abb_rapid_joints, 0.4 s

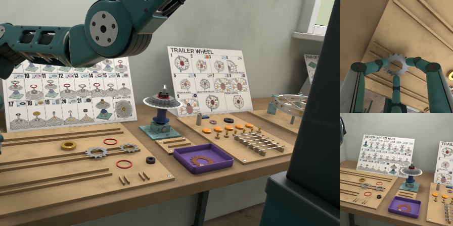R joints -35 34 50 36 -65 114, 474 344 51, 0 0 -100, 1 -100 0, 50, tips 0 -32 152, 29 17 153, -29 17 153. Torso joints 776. Base. Camera -198 317 367, 79 -53 -32, -52 -84 11
MoveAbsJ [-34.7,34.5,50.3,36.0,-64.5,113.9], vmax, fine, tool0;
g_MoveTo 49.5;
Set_thumb [0.0,-32.1,152.2];
Set_index [29.2,16.8,152.6];
Set_middle [-29.0,16.7,152.5];
Set_torso [776.2];
Set_base [0.0,0.0,0.0];

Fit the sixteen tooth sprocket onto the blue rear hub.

MoveAbsJ [-31.6,30.6,60.0,35.1,-70.2,116.1], vmax, fine, tool0;
g_MoveTo 34.9;
Set_thumb [0.0,-22.1,148.8];
Set_index [14.3,7.9,147.1];
Set_middle [-14.1,7.8,147.1];
